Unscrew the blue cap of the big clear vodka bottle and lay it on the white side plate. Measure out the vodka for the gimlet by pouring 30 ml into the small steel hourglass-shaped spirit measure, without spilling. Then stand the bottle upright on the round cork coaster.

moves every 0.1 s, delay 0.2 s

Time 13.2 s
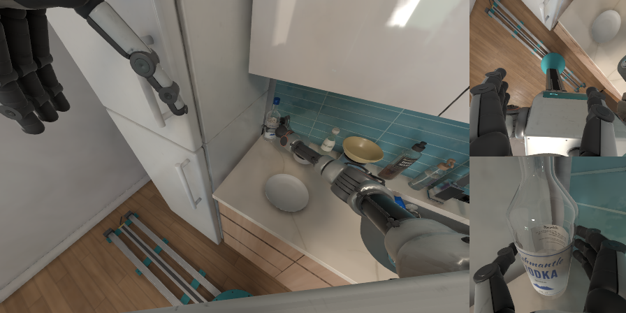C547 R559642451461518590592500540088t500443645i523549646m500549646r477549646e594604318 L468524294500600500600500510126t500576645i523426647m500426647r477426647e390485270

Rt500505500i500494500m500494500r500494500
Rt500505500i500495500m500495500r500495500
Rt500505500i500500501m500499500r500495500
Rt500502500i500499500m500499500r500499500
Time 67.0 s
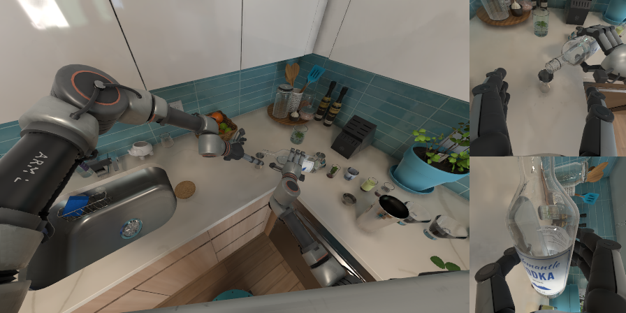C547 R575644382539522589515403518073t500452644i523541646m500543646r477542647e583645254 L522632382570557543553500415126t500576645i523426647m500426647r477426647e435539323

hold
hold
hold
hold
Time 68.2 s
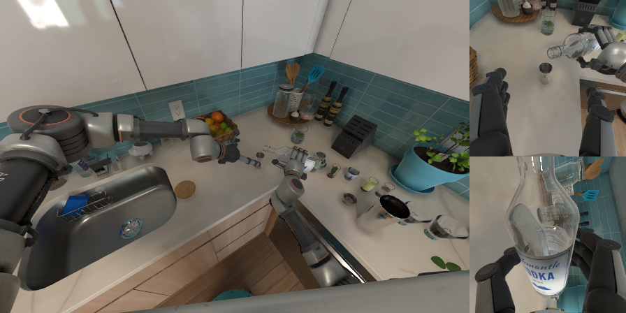C547 R576641382536525590528405515073t500452644i523541646m500543646r477542647e583645253 L514624372563559551564499423126t500576645i523426647m500426647r477426647e405557317

R507491499504500514500e503498496 L465494469492489503500
R506490499504500513500e504498496 L462498470491489503500
R505490497503500513500e503499496 L461499470491489503500
R506490497503500513500e502501497 L462499469490489503500
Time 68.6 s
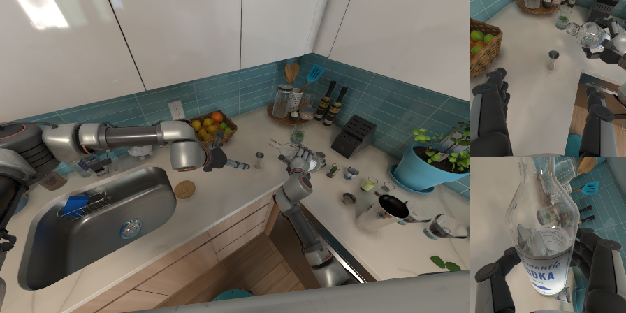C547 R578637382529527592549414510073t500453644i523541646m500543646r477542647e582646251 L496618358549565558578496438126t500576645i523426647m500426647r477426647e386559308

R508489496503501513500e502501497 L463499468490489503500
R508488496503501514500 L463499469490489503500
R508487498504500515500 L462500470490490503500
R506488497504500517500 L462500470490490503500e478489479
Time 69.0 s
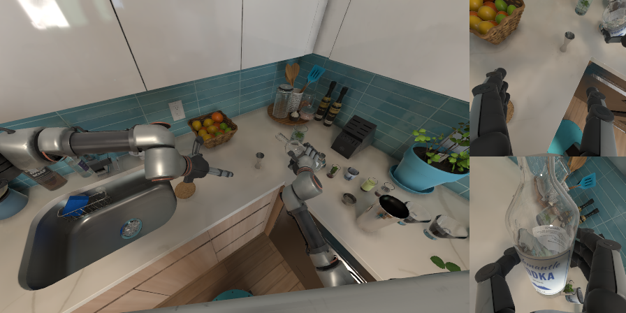C547 R581634381524528593564424506073t500453644i523541646m500543646r477542647e583646250 L481618347538573556587492451126t500576645i523426647m500426647r477426647e378556301

R506487496504500517500 L462499470490489503500
R504487495504499516500 L462499469489489503500
R500489493503498515500 L462499469489489503500
R492491491502497514500 L462499470490489503500
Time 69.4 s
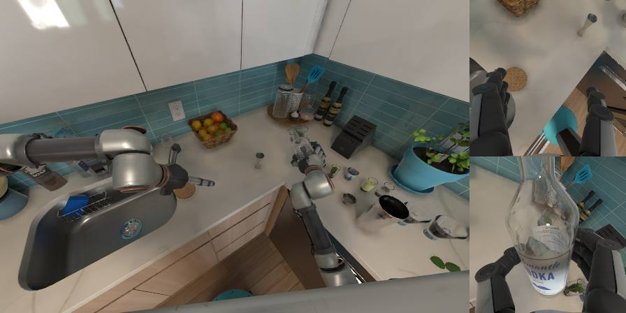C547 R584630380517528595582443503073t500453644i523541646m500543646r477542647e584646248 L464618334526582551594490467126t500576645i523426647m500426647r477426647e368553291

R486493489502496512500e505500490 L462499470490489503500
R479495486501494510500e507500487 L462499470490489503500
R473496483500492509500e505500485 L462499471490489503500
R468497480500490509500 L462499470490489503500
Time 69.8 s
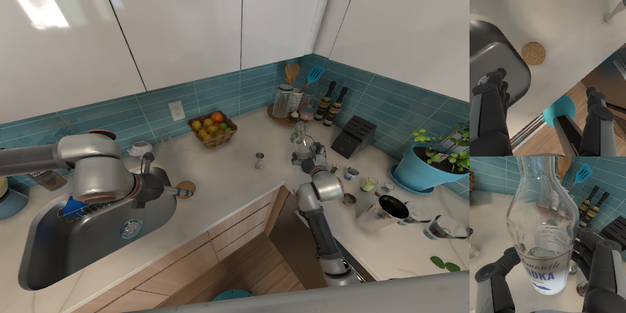C547 R580626376504527596593464506073t500453644i523541646m500543646r477542647e586645243 L444617319514590541599491487126t500576645i523426647m500426647r477426647e355551272

R464497479500489510500 L462499470490488503500
R464497478500489510500 L462500470489488502500
R464498478500489510500 L462500471489489502500
R463498480500489510500 L465499473491490503500
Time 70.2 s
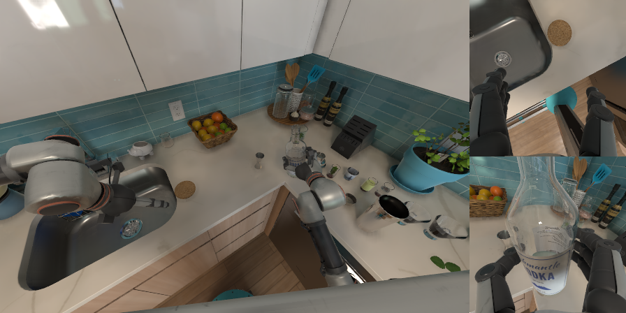C547 R565625368486526595596478520073t500453644i523541646m500543646r477542647e587645235 L427616306503595530600495506126t500576645i523426647m500426647r477426647e348552253

R462498482500490509500e503498489 L470499477492491503500
R461499484500490508500 L480500485494494501500
R461499487500490507500 L492500494
R461500491500490505500
